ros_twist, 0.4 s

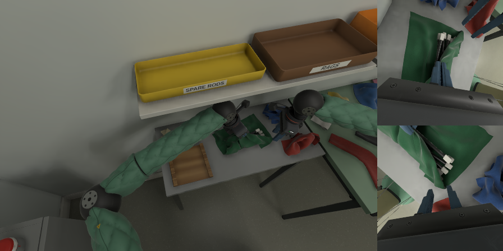R 702 -222 62, -2 15 -99, 88 -46 -9, 33. L 742 -88 59, -8 -53 -84, -96 -18 21, 2. Base. Camera 417 211 748, 52 -9 -85, -21 -98 -3

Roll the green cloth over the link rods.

right_twist: {linear: {x: -0.011, y: 0.019, z: -0.004}, angular: {x: -0.01, y: -0.07, z: 0.67}}
right_gripper: {position: 0.030}
left_twist: {linear: {x: 0.000, y: 0.000, z: 0.000}, angular: {x: 0.00, y: 0.00, z: 0.00}}
left_gripper: {position: 0.000}
cmd_vel: {linear: {x: 0.000, y: 0.000}, angular: {z: 0.000}}
